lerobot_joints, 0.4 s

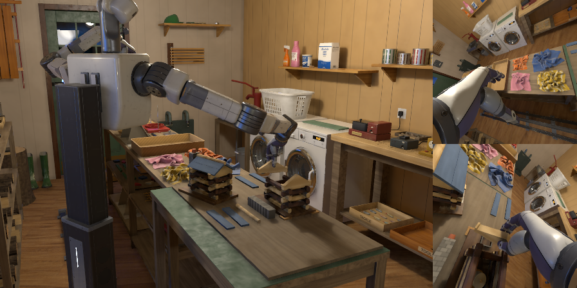R joints 46 56 -55 66 101 -54 -57, 597 -404 188, 0 0 -100, 67 74 0, 13, tips 15 32 124, 24 61 125, 7 60 126, -10 42 56, -22 42 51. L joints 107 76 -69 110 -94 93 -147, 480 380 611, 0 0 -100, -100 0 0, 96, tips 15 12 123, 21 -106 124, 4 -106 125, -13 -107 122, -28 -104 102. Torso joints 928. Base. Camera -947 -1183 685, 79 56 -23, 58 -82 0
{"right_j1.pos": 46.3, "right_j2.pos": 55.8, "right_j3.pos": -54.8, "right_j4.pos": 65.8, "right_j5.pos": 100.8, "right_j6.pos": -53.8, "right_j7.pos": -56.5, "right_grip.pos": 14, "right_thumb_x.pos": 15.3, "right_thumb_y.pos": 32.3, "right_thumb_z.pos": 124.5, "right_index_x.pos": 23.9, "right_index_y.pos": 60.9, "right_index_z.pos": 125.3, "right_middle_x.pos": 6.5, "right_middle_y.pos": 60.5, "right_middle_z.pos": 125.9, "right_ring_x.pos": -10.4, "right_ring_y.pos": 42.0, "right_ring_z.pos": 56.3, "right_little_x.pos": -22.0, "right_little_y.pos": 41.6, "right_little_z.pos": 50.9, "left_j1.pos": 106.9, "left_j2.pos": 76.2, "left_j3.pos": -68.6, "left_j4.pos": 109.9, "left_j5.pos": -93.8, "left_j6.pos": 93.3, "left_j7.pos": -147.2, "left_grip.pos": 100, "left_thumb_x.pos": 15.1, "left_thumb_y.pos": 12.0, "left_thumb_z.pos": 123.1, "left_index_x.pos": 21.1, "left_index_y.pos": -105.6, "left_index_z.pos": 124.2, "left_middle_x.pos": 4.0, "left_middle_y.pos": -106.2, "left_middle_z.pos": 125.3, "left_ring_x.pos": -12.6, "left_ring_y.pos": -106.9, "left_ring_z.pos": 121.5, "left_little_x.pos": -28.2, "left_little_y.pos": -104.4, "left_little_z.pos": 102.2, "t1.pos": 927.7, "forward.pos": 0.0, "left.pos": 0.0, "turn_left.pos": 0.0}

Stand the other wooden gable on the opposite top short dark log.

{"right_j1.pos": 47.6, "right_j2.pos": 53.8, "right_j3.pos": -52.3, "right_j4.pos": 55.1, "right_j5.pos": 105.9, "right_j6.pos": -64.7, "right_j7.pos": -76.1, "right_grip.pos": 1, "right_thumb_x.pos": 16.2, "right_thumb_y.pos": 45.0, "right_thumb_z.pos": 120.8, "right_index_x.pos": 22.3, "right_index_y.pos": 55.4, "right_index_z.pos": 124.2, "right_middle_x.pos": 5.8, "right_middle_y.pos": 54.1, "right_middle_z.pos": 123.3, "right_ring_x.pos": -10.6, "right_ring_y.pos": 42.3, "right_ring_z.pos": 56.1, "right_little_x.pos": -21.6, "right_little_y.pos": 41.6, "right_little_z.pos": 50.8, "left_j1.pos": 106.9, "left_j2.pos": 76.2, "left_j3.pos": -68.6, "left_j4.pos": 109.9, "left_j5.pos": -93.8, "left_j6.pos": 93.3, "left_j7.pos": -147.3, "left_grip.pos": 100, "left_thumb_x.pos": 15.0, "left_thumb_y.pos": 12.0, "left_thumb_z.pos": 123.1, "left_index_x.pos": 21.1, "left_index_y.pos": -105.6, "left_index_z.pos": 124.2, "left_middle_x.pos": 4.0, "left_middle_y.pos": -106.2, "left_middle_z.pos": 125.3, "left_ring_x.pos": -12.6, "left_ring_y.pos": -106.9, "left_ring_z.pos": 121.5, "left_little_x.pos": -28.2, "left_little_y.pos": -104.4, "left_little_z.pos": 102.2, "t1.pos": 927.7, "forward.pos": 0.1, "left.pos": 0.1, "turn_left.pos": 0.0}
